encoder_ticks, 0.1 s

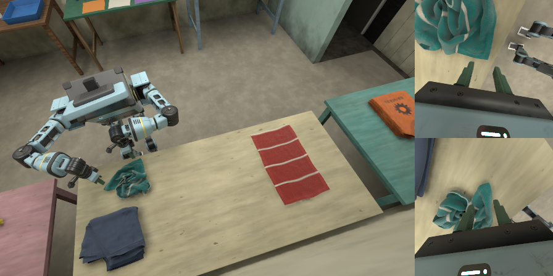R joints 138 36 -92 94 -79 92 -74, 552 -170 922, 5 4 -100, -74 -67 -6, 42. L joints 131 20 -80 106 96 -100 -2, 456 44 923, 6 1 -100, -100 -2 -6, 44. Torso joints 293. Base. Camera 1140 302 2000, -48 17 -86, 39 92 -4
3618,2460,1000,3122,1144,3095,1207,42,3542,2277,1136,3254,3145,905,2021,44,293,0,0,2048

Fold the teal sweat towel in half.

3618,2460,1000,3121,1145,3096,1207,42,3541,2278,1136,3253,3145,905,2020,44,293,0,0,2048
